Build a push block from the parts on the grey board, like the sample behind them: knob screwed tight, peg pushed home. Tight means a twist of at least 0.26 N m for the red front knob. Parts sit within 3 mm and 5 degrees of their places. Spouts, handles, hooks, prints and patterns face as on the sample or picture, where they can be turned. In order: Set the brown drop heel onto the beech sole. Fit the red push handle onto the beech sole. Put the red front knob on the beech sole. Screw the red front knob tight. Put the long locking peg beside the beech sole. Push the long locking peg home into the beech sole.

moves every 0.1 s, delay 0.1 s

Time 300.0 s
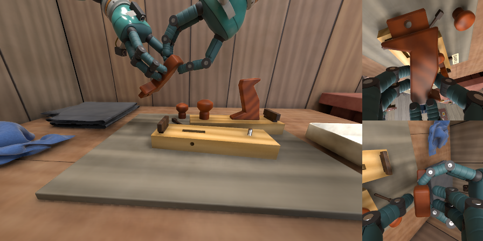C520 R497492326426565517437424517027t500478646i512522647m488522647e611465292 L490496331562577484546481587029t500523644i512477646m488477646e401465289 E495520

Rt500506500i500495500m500494500
Rt500500499i500495500m500494500
Rt500503499i500499499m500498499
Rt500515494i500491496m500490496
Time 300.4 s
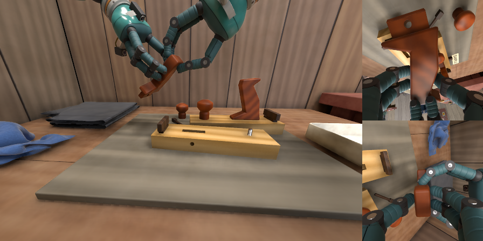C520 R497492326426565517437424517021t500480646i512518647m488517647e611465292 L490496331562577484546481587029t500523644i512477646m488477646e401465289 E495520

Rt500527487i500483492m500482491
Rt500534481i500476489m500475488
Rt500532482
hold
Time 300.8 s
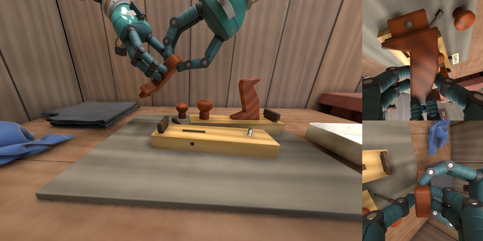C520 R497492326426565517437424517017t500483645i512517646m488517646e611465292 L490496331562577484546481587029t500523644i512477646m488477646e401465289 E495520

hold
L500501500t500484495i500514496m500513497
Lt500501500i500501500m500501500
Lt500501500i500499500m500499500
Lt500502500i500497500m500497500
Lt500503500i500496500m500496500
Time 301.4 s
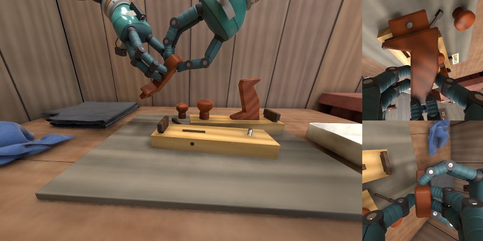C520 R497492327426566517437425517017t500483645i512517646m488517646e611465292 L490496331562577484546481587032t500525645i512476647m488476646e401465289 E495520

Lt500508500i500492500m500492500
Lt500510500i500492500m500492500
Lt500507501
hold
